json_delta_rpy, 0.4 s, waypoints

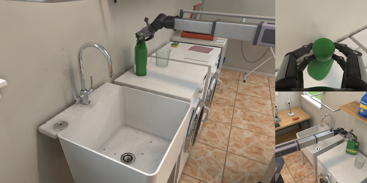R 631 -873 1116, 25 -77 -58, -96 -30 -1, 48, tips 19 -25 146, 18 38 146, -18 37 146, -18 -23 146. Camera 1083 472 1462, -27 -83 -48, -95 30 1

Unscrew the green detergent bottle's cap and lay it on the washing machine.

{"arm": {"position": {"x": -3.6, "y": 0.8, "z": -1.0}, "rotation": {"roll": 0.4, "pitch": -0.2, "yaw": 27.6}, "grip": 0.26, "thumb": {"thumb_x": -0.5, "thumb_y": 30.8, "thumb_z": -14.6}, "index": {"index_x": 0.0, "index_y": -46.4, "index_z": -17.8}, "middle": {"middle_x": 0.0, "middle_y": -44.8, "middle_z": -17.0}, "ring": {"ring_x": 0.0, "ring_y": 40.7, "ring_z": -21.8}}}
